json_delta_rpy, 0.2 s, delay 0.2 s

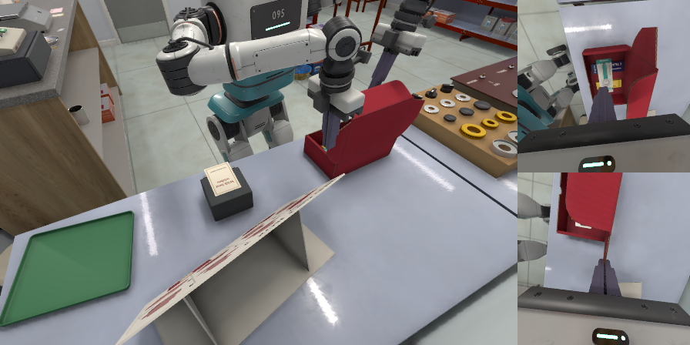R 506 -133 182, 2 12 -99, 99 -16 0, 2. L 451 121 217, -3 -25 -97, 99 -16 1, 0. Base. Camera 792 -577 603, -55 41 -73, 62 78 -3

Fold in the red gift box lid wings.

{"right": {"grip": 0.00}, "left": {"position": {"x": 13.3, "y": 39.9, "z": 6.8}, "rotation": {"roll": 1.5, "pitch": -0.2, "yaw": 0.2}, "grip": 0.27}}
